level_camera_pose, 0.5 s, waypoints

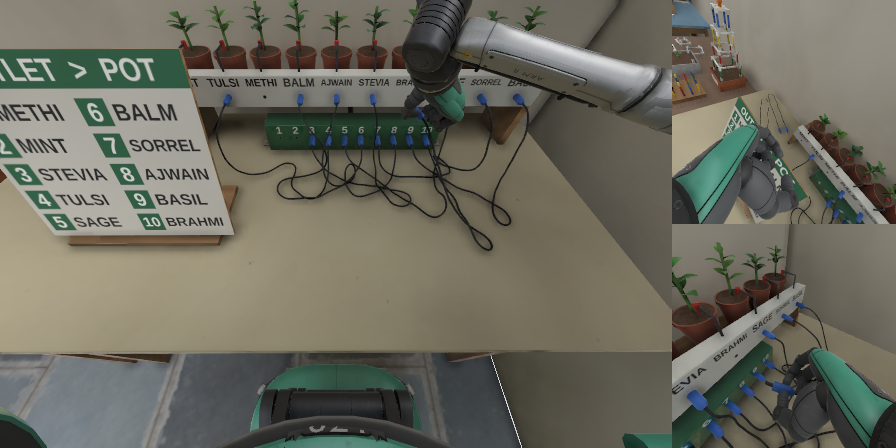R 162 261 441, -22 88 42, 96 12 25, 2, tips 18 35 105, 18 59 108, 7 45 62, -10 43 55, -22 42 50. L -285 -6 307, 48 65 59, 87 -28 -40, 14, tips 17 -26 106, 17 -68 108, 6 -43 74, -10 -40 66, -21 -39 59. Base. Head 0 43. Camera 408, 0 82 57, 100 0 0
R541565360478588542596512525002t500500500i500500500m500500500r500500500l500500500 L429499327548565559587472460014t500500500i500500500m500500500r500500500l500500500 B500500500 E500500

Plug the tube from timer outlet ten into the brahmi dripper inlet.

R541571371487588545599514502000t500508496i501492496m500499501l501499501 L429499327548565558587471460015m500500499 B500500501 E496497
